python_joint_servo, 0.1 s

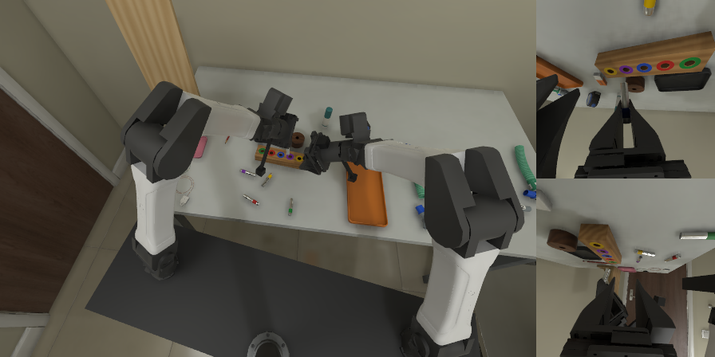R joints 29 36 99 4 47 -39, 460 28 98, 10 83 -55, -99 11 -1, 34. L joints 22 27 107 1 87 14, 515 95 102, 63 -30 -71, 24 95 -20, 11. Camera 19 19 730, 49 14 -86, 28 -96 0
right.servo_j([0.500, 0.623, 1.730, 0.067, 0.820, -0.677])
right.gripper.move(0.034)
left.servo_j([0.388, 0.478, 1.868, 0.022, 1.527, 0.241])
left.gripper.move(0.011)

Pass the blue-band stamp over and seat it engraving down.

left.servo_j([0.398, 0.495, 1.850, 0.026, 1.565, 0.116])
left.gripper.move(0.001)
